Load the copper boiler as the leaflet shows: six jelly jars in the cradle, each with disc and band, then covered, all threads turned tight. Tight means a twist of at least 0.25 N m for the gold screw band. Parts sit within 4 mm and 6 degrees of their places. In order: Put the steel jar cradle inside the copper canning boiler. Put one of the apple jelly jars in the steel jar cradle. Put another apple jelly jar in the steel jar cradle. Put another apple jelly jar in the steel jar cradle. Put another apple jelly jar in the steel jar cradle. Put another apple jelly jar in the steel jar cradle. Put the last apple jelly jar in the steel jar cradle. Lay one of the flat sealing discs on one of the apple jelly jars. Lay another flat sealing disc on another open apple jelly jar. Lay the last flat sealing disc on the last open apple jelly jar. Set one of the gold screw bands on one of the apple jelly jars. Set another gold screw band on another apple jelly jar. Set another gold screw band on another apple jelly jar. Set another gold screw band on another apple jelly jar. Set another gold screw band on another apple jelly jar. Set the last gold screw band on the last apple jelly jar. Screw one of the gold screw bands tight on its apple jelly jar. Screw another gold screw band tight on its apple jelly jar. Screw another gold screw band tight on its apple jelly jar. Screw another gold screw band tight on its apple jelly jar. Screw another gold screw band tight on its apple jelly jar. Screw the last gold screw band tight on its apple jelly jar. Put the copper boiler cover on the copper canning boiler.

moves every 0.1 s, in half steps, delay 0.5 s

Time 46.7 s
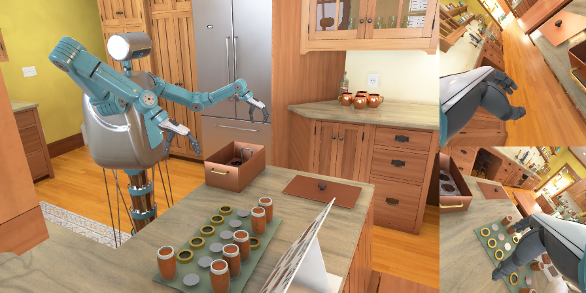C521 R463610530500600500600500491096t515488623i523606624m506606625e379519524 L547632695500600500403500523044t515482624i524424625m506424626e461607724

B500497504
hold
hold
hold
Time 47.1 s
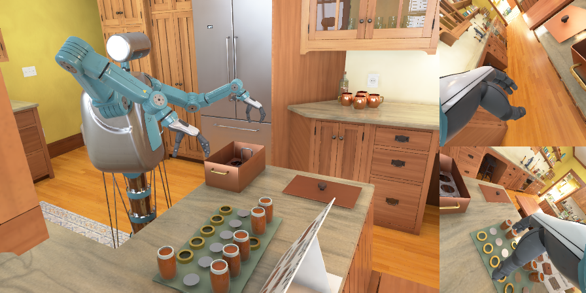C521 R471610527500600500600500498096t515488623i523606624m506606625e389519515 L544632697500600500401500516044t515482624i524424625m506424626e455607720

hold
hold
B508496501
B521489502
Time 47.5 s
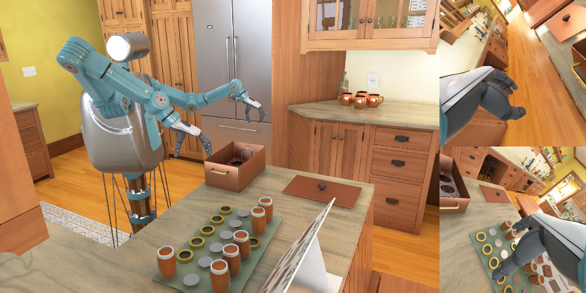C521 R472609527500600500600500499096t515488623i523606624m506606625e391519513 L543632698500600500401500515044t515482624i524424625m506424626e453607719

B533483502
B538481503
B534483503
B521489502
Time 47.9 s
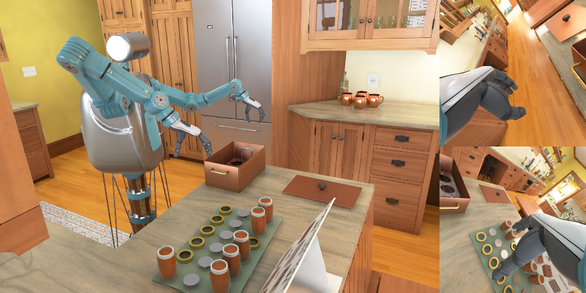C521 R472609527500600500600500499096t515488623i523606624m506606625e390519513 L543632698500600500401500515044t515482624i524424625m506424626e453607719

hold
hold
hold
hold
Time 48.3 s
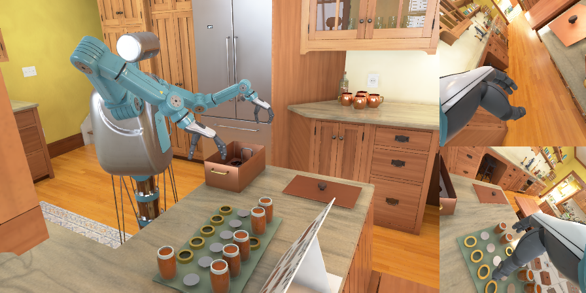C521 R487610520500600500600500500096t515488623i523606624m506606625e403519507 L557633691500600500401500514044t515482624i524424625m506424626e465608713

hold
hold
hold
R500504476500508500500t500502501i500495501m500498500e488520482 L480492512500506500500
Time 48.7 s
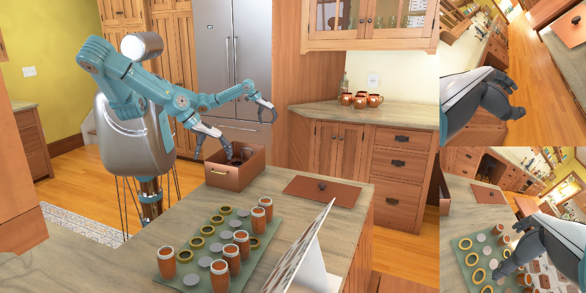C521 R490609519500600500600500500096t515488623i523606624m506606625e409519504 L559632691500600500401500514044t515482624i524424625m506424626e470607711

R505510448500516500500t500507501i500489501m500492500e485530474 L460484525500514500500
R506516422500526500500t500512501i501486501m500488500 L437476539500520500500
R504522408500532500500t500513501i501488500m500488500 L423470547500522500500
R504526400500534500500i500490500m500488500 L415468552500520502500
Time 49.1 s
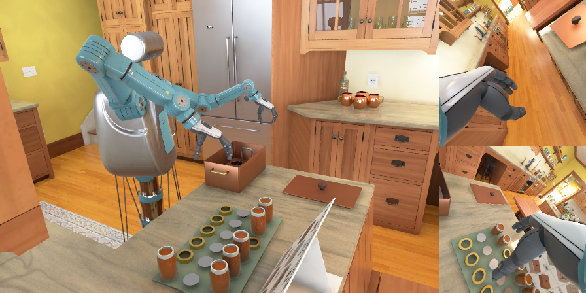C521 R490609519500600500600500500096t515488623i523606624m506606625e409519504 L560632691500600500401500514044t515482624i524424625m506424626e470607711

R506530396498534500500t500505499i500496500m500494500 L413466552500518502500
R508534394498534500500t500503498i500497500m500495500 L413464552500514502500
R508536396500534500500t500498500 L413466552
R506540398500534500500t500510500i499492499m500492499 L411466554
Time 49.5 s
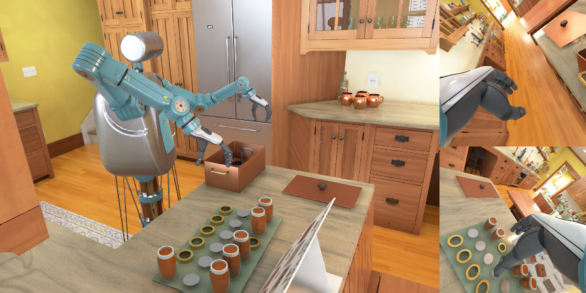C521 R491612507500600500599500486084t515496624i524592626m506597625e407523500 L550628696501600500403501524044t515482624i524424625m506424626e465609718

R506542400498534500500t500504500i500499500m501498500 L411466554498496502500
R506546400498532500500t500502499e524548474 L413466554498490502500
R506550402498532500500t500499499e526552477 L413466552500484502500
R506552404498532500500i500502500 L413466552500476502500e425492527
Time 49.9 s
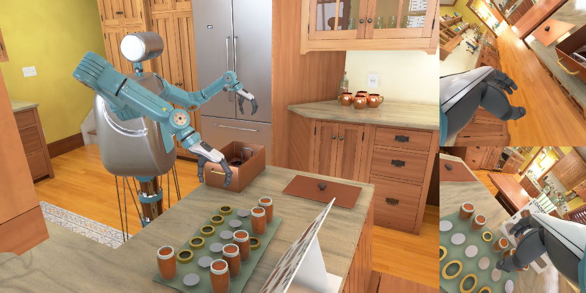C521 R492620483500600501591500460067t515504625i524585626m506587625e409531494 L530620709501600500406500535044t515482624i524424625m506424626e448608734

R508554406498532500500i500501500 L415466552500470502500e434506513
R508556410498530500500 L421468548500466502500
R508554418498528500500 L427472545500464502500
R505544434498522500500 L433476541500464502500e456504503
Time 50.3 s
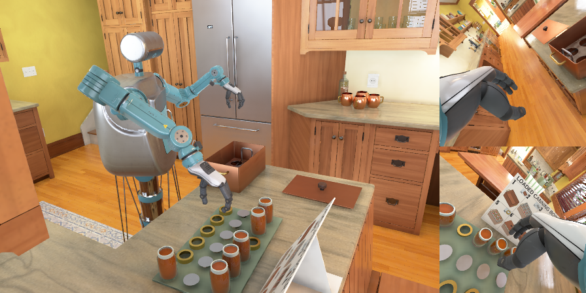C521 R493628464500600501581501442061t515508624i524584626m507585625e413539490 L514614719501600500405501531044t515482624i524424625m506424626e435605742

R503532452498514498500 L439478539500466502500e452488509
R500516476498508498500 L451480531500472502500e458482511
R500504492 L466486521500480502500e470484509
L484494512500490502500e484490506
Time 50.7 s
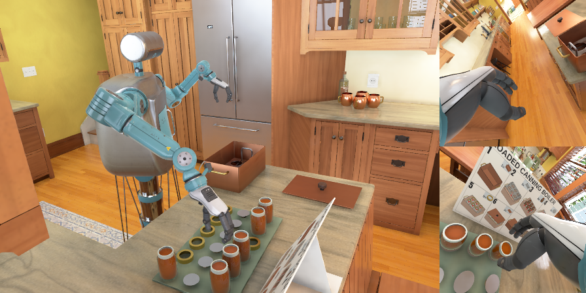C521 R494640445500600501566501425061t515509624i524585626m507585625e417553485 L497607729501600500400501510044t515482624i524424625m506424626e422606746

L496498504e496496502
R502500500 Le498496502
hold
hold
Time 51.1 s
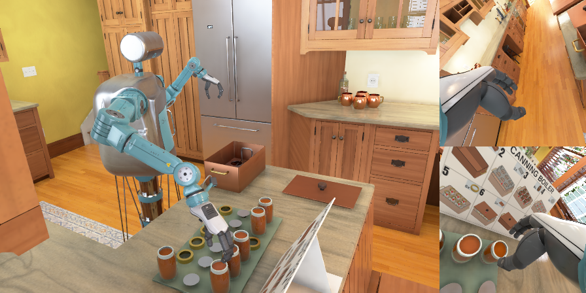C521 R494645437500600500559500419061t515509624i524585626m507585625e418568483 L486603736501600500401501488044t515482624i524424625m506424626e412605747

hold
R500518496
R500536494
R500546496
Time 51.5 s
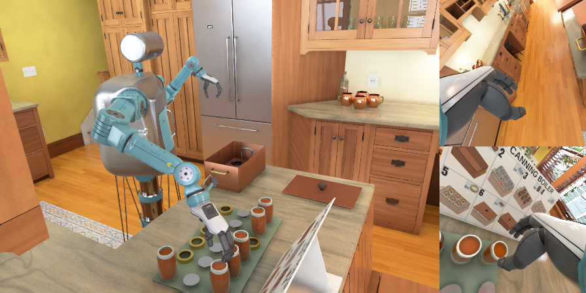C521 R494645437500600500559500419061t515509624i524585626m507585625e418568483 L484602737500600500401500485044t515482624i524424625m506424626e410604747

R502544496
R502538498
R500532500
R500520500
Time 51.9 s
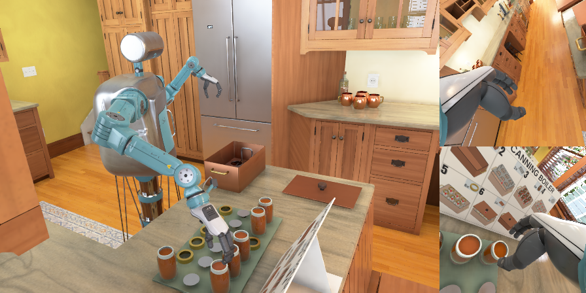C521 R494649436500600500559500419061t515509624i524585626m507585625e418573483 L484602737500600500401500485044t515482624i524424625m506424626e410604747

hold
hold
Rt500504500i500498500m500497500
Rt500506500i500495500m500495500
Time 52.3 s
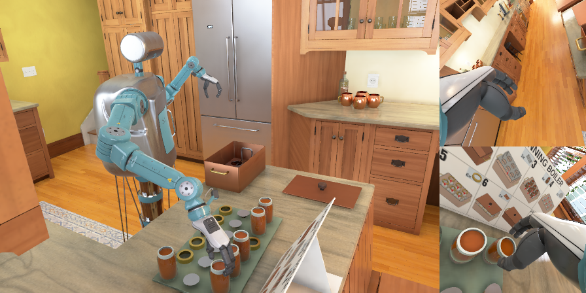C521 R494656436500600500559500419061t515509624i524585626m507585625e418581484 L484602737500600500401500485044t515482624i524424625m506424626e410604747

hold
Rt500505500i500495500m500495500
Rt500504500i500495500m500495500
Rt500504500i500495500m500495500
Rt500499500i500495500m500495500
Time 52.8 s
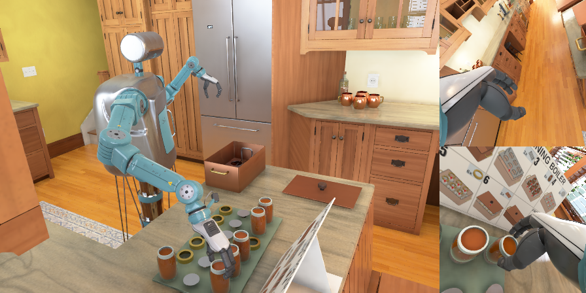C521 R495658436500600500559500419060t515509624i524584626m507585625e418584484 L484602737500600500401500485044t515482624i524424625m506424626e410604747

Ri500494500m500495500
Ri500494500m499500500
Rt500507499i500498499m500498499
Rt501522496i499493498m499492497
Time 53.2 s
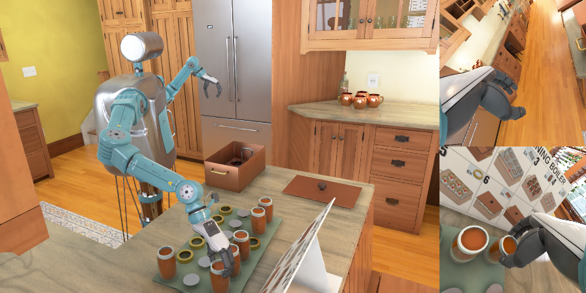C521 R495658436500600500559500419048t516515624i524578626m507578625e418584484 L484602737500600500401500485044t515482624i524424625m506424626e410604747

Rt502533492i498487496m500486495
Rt503533491i498484496m499484495
Rt503533491i498483496m499483495
hold
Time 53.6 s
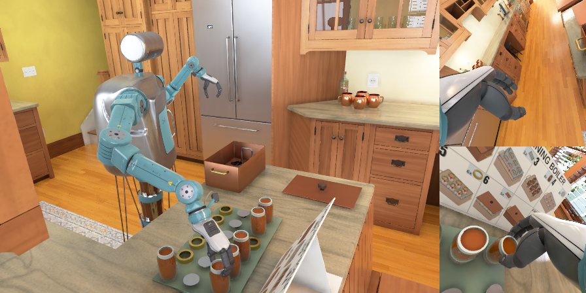C521 R495658436500600500559500419044t515514624i524572626m507574626e418584484 L484602737500600500401500485044t515482624i524424625m506424626e410604747

hold
hold
R500474500
R500444500
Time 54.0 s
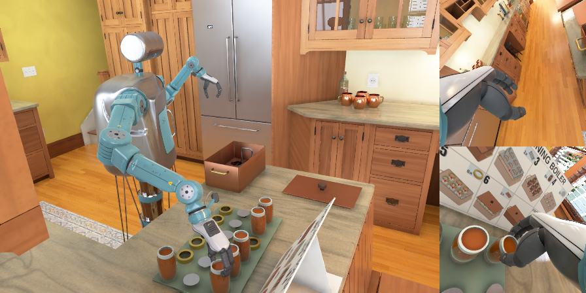C521 R495658436500600500559500419040t516518624i524573625m506574625e418584484 L484602737500600500401500485044t515482624i524424625m506424626e410604747

R502410506500496500500
R504394518500490500500
R505392536500480500500
R505406550500472500500
R503432558502466500500
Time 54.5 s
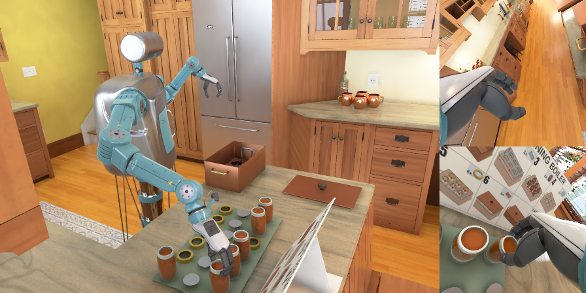C521 R494655436500600500559500419040t516518624i524572625m505573625e417578483 L485602737500600500401500485044t515482624i524424625m506424626e410604747

R505458564502462502500
R507480568502460500500t502534490
R509490568500460500500
R507494568500460500500
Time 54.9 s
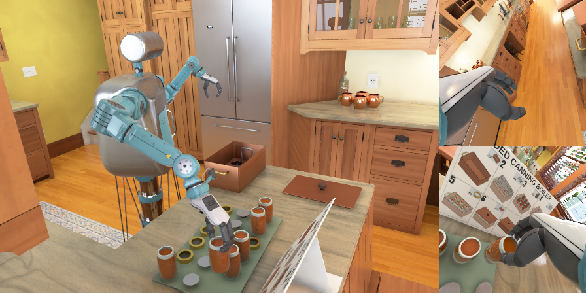C521 R495637440500600499565499424040t516518624i524572625m505573625e418558484 L484602737500600500401500485044t515482624i524424625m506424626e410604747

R507494568500460500500
R507496568502460500500
R509496568502462500500
R509496568502462500500
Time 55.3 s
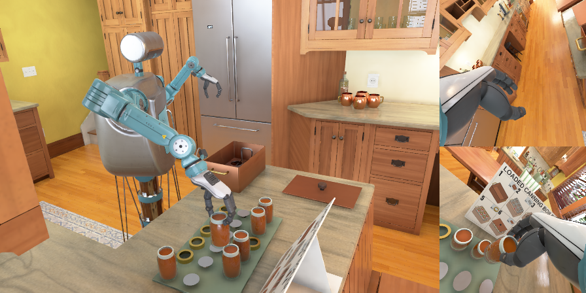C521 R496627454500600500584500446040t516518624i524572625m505573625e414546487 L484602737500600500401500485044t515482624i524424625m506424626e410604747

R507496568500460500500
R507496570500460500500
R507494572500460500500
R509494576502462500500
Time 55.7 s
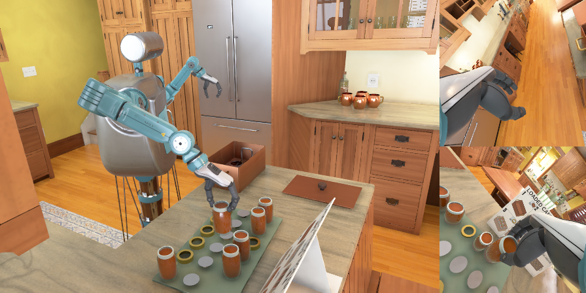C521 R498626467500600499595500469040t515518624i524572625m505573625e411547487 L484602737500600500401500485044t515482624i524424625m506424626e410604747

R508496580502462500500
R508496586502460500500
R508494588500460500500
R510494594500462500500
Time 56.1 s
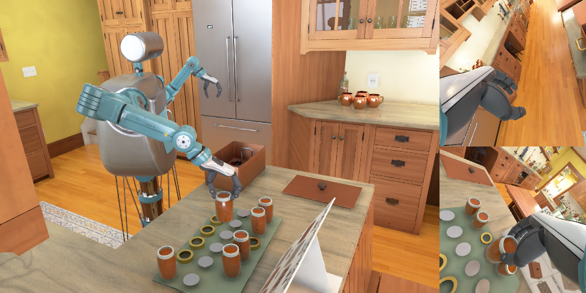C521 R499626481500600499600500497040t515518624i524572625m505573625e409550486 L484602737500600500401500485044t515482624i524424625m506424626e410604747

R510494600500462500500
R510494606502460500500
R512494608502462500500
R512494610502464500500
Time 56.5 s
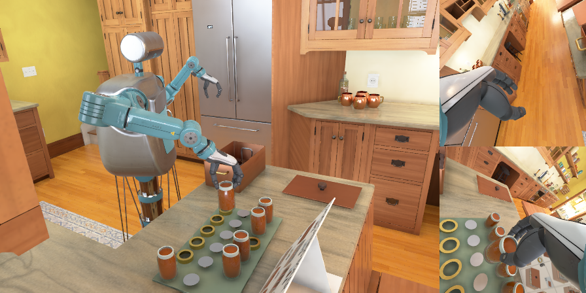C521 R501625498500600500597500526040t515518624i524572625m505573625e410555485 L484602737500600500401500485044t515482624i524424625m506424626e410604747

R512494612500466500500
R512492614500466500500
R512492616500468500500
R512494616502470500500
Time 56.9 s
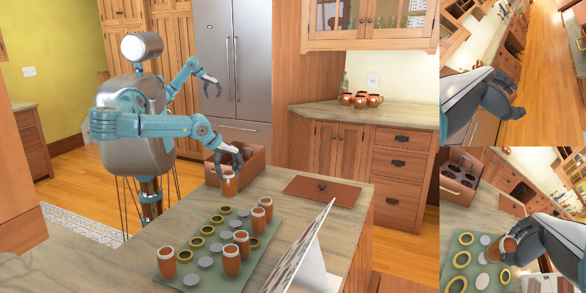C521 R504624521500600500584500555040t515518624i524572625m505573625e419573483 L484602737500600500401500485044t515482624i524424625m506424626e410604747

R512494614502474500500
R512494612500476498500
R512494614500476498500
R510494614502476500500
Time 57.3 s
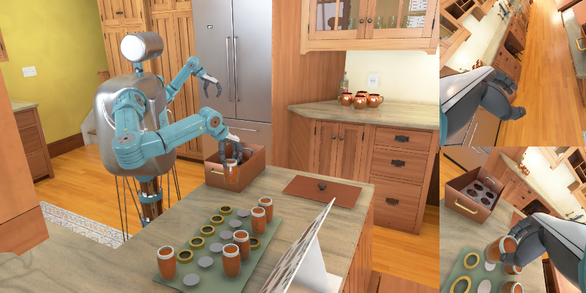C521 R506624542500600500570500572040t515518624i524572625m505573625e431590488 L484602737500600500401500485044t515482624i524424625m506424626e410604747

R510494614502478500500
R510494610500480500500
R510492602500482500500
R508494582502486498500
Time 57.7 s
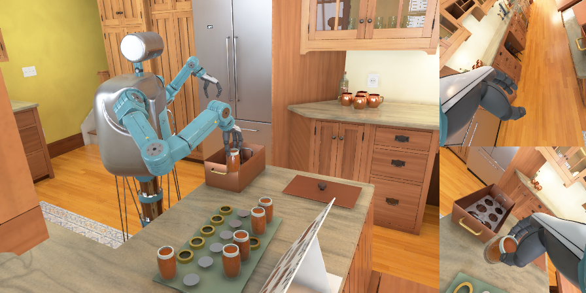C521 R509623566500600500554500584040t515518624i524572625m505573625e449601500 L484602737500600500401500485044t515482624i524424625m506424626e410604747

R507496558502492498500
R501496530
R500496510500498500500
hold
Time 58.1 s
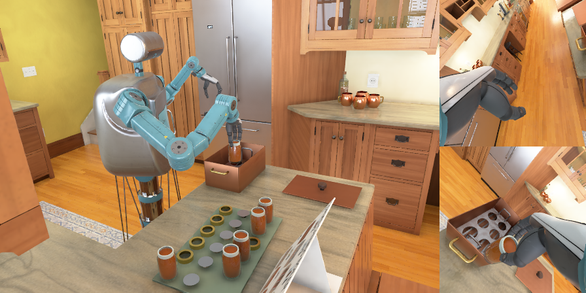C521 R512622589500600500540500592040t515518624i524572625m505573625e464605516 L485602737500600500401500485044t515482624i524424625m506424626e410604747

hold
hold
R498522498500500498500
R494550496
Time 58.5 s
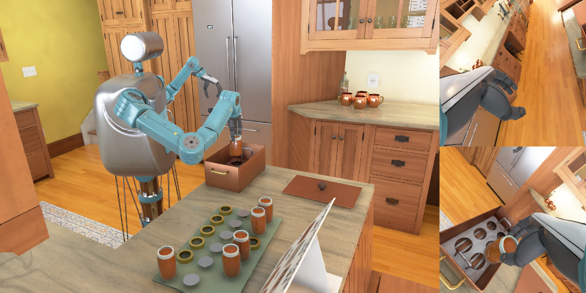C521 R513621603500600500533500594040t515518624i524572625m505573625e471605526 L484602737500600500401500485044t515482624i524424625m506424626e410604747

R492578494498500498500t501534490m501483494
R492590494498500496500
R494594496
R498588498
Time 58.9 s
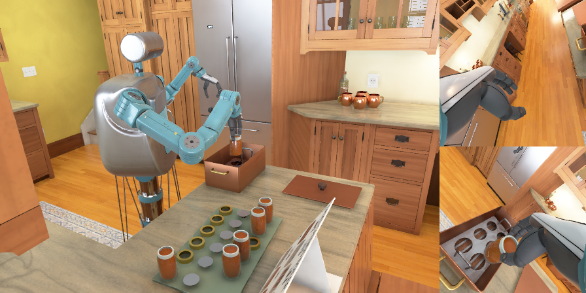C521 R513621603500600500532500595040t515518624i524572625m505573625e471605527 L484602737500600500401500485044t515482624i524424625m506424626e410604747

R500572498
R500556500
R498544500t504534490m499483494
R498538500
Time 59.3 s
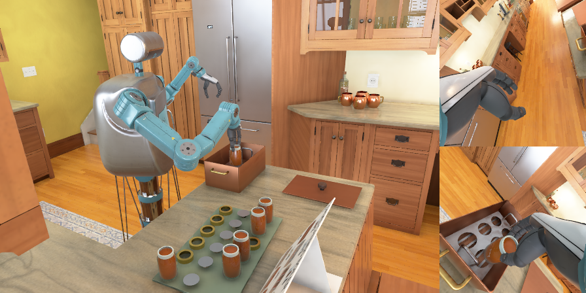C521 R512638602502600499532500595040t514518624i524572625m507573625e464613524 L484602737500600500401500485044t515482624i524424625m506424626e410604747

R500522500
R500506500
hold
Rt505534489
